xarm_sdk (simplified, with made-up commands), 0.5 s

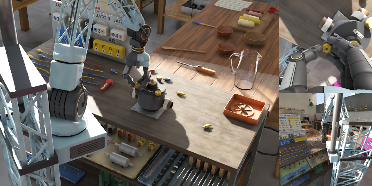R 506 240 973, 0 0 -100, 88 -48 0, 22, tips 0 -20 175, 30 13 176, 0 25 179, -30 14 177. Base. Camera -321 -1158 2010, 43 71 -56, 87 -50 4
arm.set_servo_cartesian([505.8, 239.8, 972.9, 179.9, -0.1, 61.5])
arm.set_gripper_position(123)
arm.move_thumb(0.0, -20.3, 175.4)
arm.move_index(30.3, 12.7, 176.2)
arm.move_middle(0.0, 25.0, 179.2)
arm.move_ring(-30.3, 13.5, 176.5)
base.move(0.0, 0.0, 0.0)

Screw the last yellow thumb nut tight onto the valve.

arm.set_servo_cartesian([508.7, 242.6, 972.0, 180.0, -0.1, 4.4])
arm.set_gripper_position(42)
arm.move_thumb(0.0, -17.9, 174.6)
arm.move_index(30.3, 16.2, 176.7)
arm.move_middle(0.0, 14.5, 176.2)
arm.move_ring(-30.3, 16.9, 177.0)
base.move(0.1, 0.1, 0.0)
